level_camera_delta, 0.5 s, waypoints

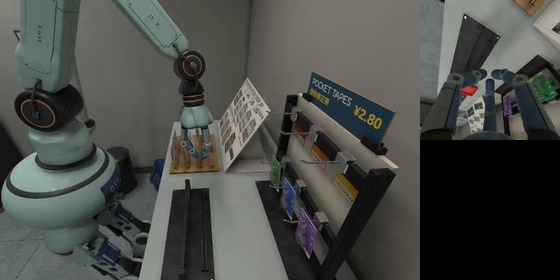R -34 358 502, 10 97 -21, 99 -9 6, 10, tips 0 -15 146, 10 6 147, -11 6 147. Base. Camera 530, -1 53 85, 100 2 0

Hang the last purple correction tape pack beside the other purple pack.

R396498666501500501501t500499500i500500500m500500499 B500500500
